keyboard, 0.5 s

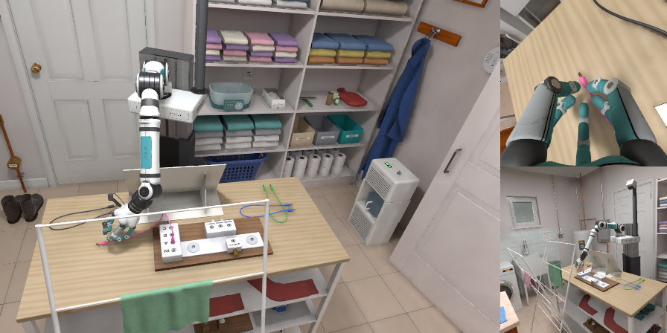R -429 1042 927, -59 78 -21, 73 63 26, 29, tips 0 -22 147, 21 -7 147, 13 18 147, -13 18 147, -22 -7 147. Base. Camera 1096, 7 57 82, 99 -12 0

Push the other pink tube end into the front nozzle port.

> a20 f26 s7
